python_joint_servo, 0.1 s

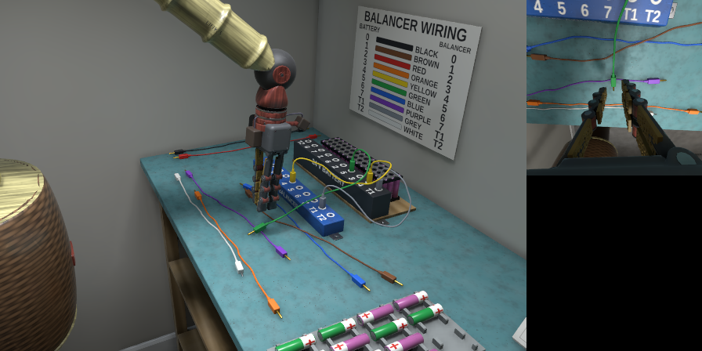R joints 10 8 70 51 -2 56 165, 601 -109 87, -11 -1 -99, 11 -99 0, 27. Torso joints 299. Base. Camera 239 -877 576, 38 80 -45, 90 -43 0
arm.servo_j([0.175, 0.144, 1.222, 0.891, -0.037, 0.985, 2.881])
arm.gripper.move(0.027)
torso.move(0.299)
base.move(0.000, 0.000, 0.000)

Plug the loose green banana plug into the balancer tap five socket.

arm.servo_j([0.175, 0.194, 1.260, 0.880, -0.022, 0.858, 2.904])
arm.gripper.move(0.024)
